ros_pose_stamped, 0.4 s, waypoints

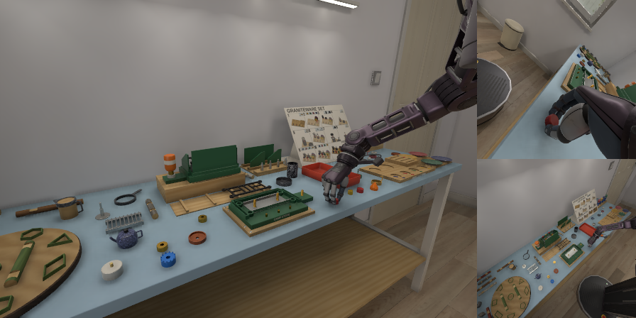R 303 -331 14, 0 0 -100, 44 90 0, 15, tips 13 25 104, 20 52 105, 6 53 105, -8 35 50, -18 34 45. Base. Camera 175 391 355, 55 -79 -29, -82 -57 -1
pose: {position: {x: 0.3026, y: -0.3314, z: 0.0140}, orientation: {x: 0.224, y: 0.974, z: 0.001, w: 0.000}}
gripper: {position: 0.0152}
thumb: {thumb_x: 0.0129, thumb_y: 0.0249, thumb_z: 0.1044}
index: {index_x: 0.0204, index_y: 0.0521, index_z: 0.1051}
middle: {middle_x: 0.0055, middle_y: 0.0532, middle_z: 0.1053}
ring: {ring_x: -0.0084, ring_y: 0.0345, ring_z: 0.0495}
little: {little_x: -0.0182, little_y: 0.0339, little_z: 0.0448}
base: {forward: 0.0000, left: 0.0000, turn_left: 0.000}

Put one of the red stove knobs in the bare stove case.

pose: {position: {x: 0.3036, y: -0.3303, z: 0.0465}, orientation: {x: 0.224, y: 0.974, z: 0.001, w: 0.000}}
gripper: {position: 0.0007}
thumb: {thumb_x: 0.0137, thumb_y: 0.0328, thumb_z: 0.1024}
index: {index_x: 0.0197, index_y: 0.0486, index_z: 0.1042}
middle: {middle_x: 0.0054, middle_y: 0.0487, middle_z: 0.1037}
ring: {ring_x: -0.0084, ring_y: 0.0358, ring_z: 0.0483}
little: {little_x: -0.0182, little_y: 0.0346, little_z: 0.0437}
